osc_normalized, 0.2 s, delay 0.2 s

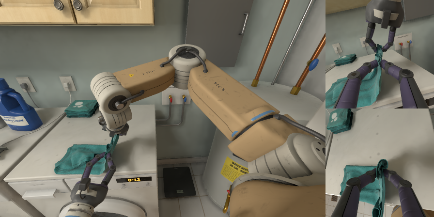R 525 -214 124, 61 -15 -78, -63 -69 -36, 0, tips 0 -8 147, 0 9 148. L 445 -134 111, 68 -73 7, -71 -68 -18, 0, tips 0 8 147, 0 -9 148. Base. Head -45 31. Camera 89 -64 499, 60 -60 -52, -70 -71 0

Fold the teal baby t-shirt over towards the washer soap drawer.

[-0.001, -0.003, 0.000, 0.000, 0.000, 0.000, 1.00, 0.000, 0.000, 0.000, 0.000, 0.000, 0.000, -0.001, -0.003, 0.000, 0.000, 0.000, 0.000, 1.00, 0.000, 0.000, 0.000, 0.000, 0.000, 0.000, 0.000, 0.000, 0.000, 0.000, 0.000]
